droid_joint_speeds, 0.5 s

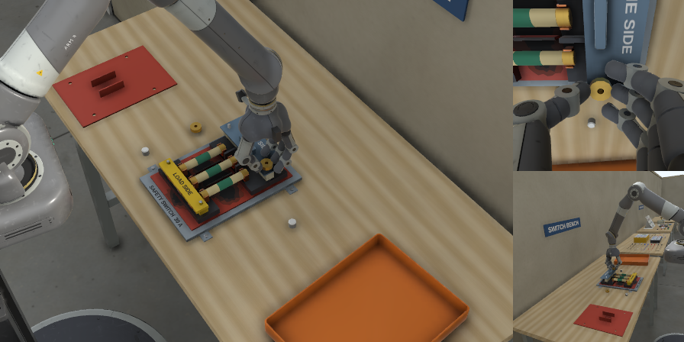R joints -16 47 -19 103 13 40 -33, 606 9 954, 0 -1 -100, 100 10 0, 24, tips 0 -22 175, 30 16 176, 0 26 179, -30 16 176. Torso joints 910. Base. Camera 136 -1093 2293, 25 61 -75, 91 -42 -4

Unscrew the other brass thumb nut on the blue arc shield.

[0.46, -0.04, 0.57, -0.02, -0.71, -0.06, -1.64, 0.94, 0.000, 0.002, 0.001, 0.000, 0.000, 0.000, 0.000, -0.003, 0.000, 0.000, 0.000, 0.000, 0.000, 0.000, 0.000, 0.000]
